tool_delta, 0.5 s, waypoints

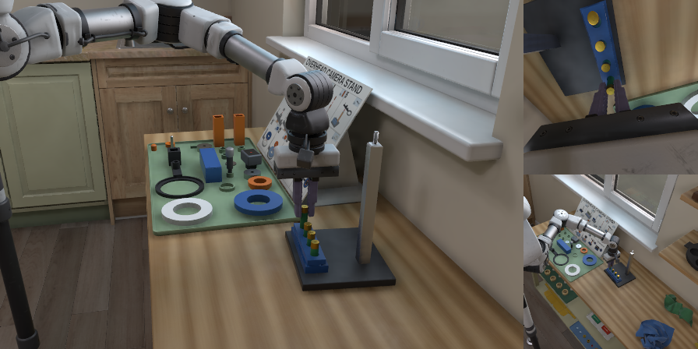R 84 414 817, 1 100 -1, -99 1 -12, 13. Base. Camera 492, 0 39 92, 100 -1 0

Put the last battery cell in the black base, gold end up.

R500500520500500500487 B500500500
